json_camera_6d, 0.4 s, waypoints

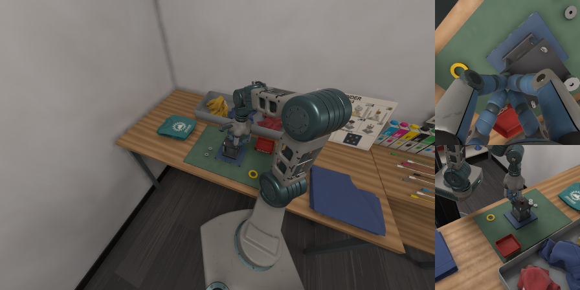R 104 -13 752, 0 65 76, 33 -72 61, 7, tips 0 -13 158, 13 0 157, 0 13 158, -13 0 158. Base. Camera 733, 0 -65 -76
{"arm": {"position": [0.104, -0.013, 0.752], "rotation": [-0.944, -0.251, 0.216, 0.331, -0.721, 0.609], "gripper": 0.007, "thumb": [0.000, -0.013, 0.158], "index": [0.013, 0.000, 0.157], "middle": [0.000, 0.013, 0.158], "ring": [-0.013, 0.000, 0.158]}, "base": [0.000, 0.000, 0.000]}

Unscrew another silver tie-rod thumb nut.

{"arm": {"position": [0.103, -0.013, 0.752], "rotation": [-0.374, -0.707, 0.600, 0.927, -0.287, 0.241], "gripper": 0.007, "thumb": [0.000, -0.013, 0.158], "index": [0.011, 0.000, 0.157], "middle": [0.000, 0.014, 0.159], "ring": [-0.013, 0.000, 0.158]}, "base": [0.000, 0.000, 0.000]}
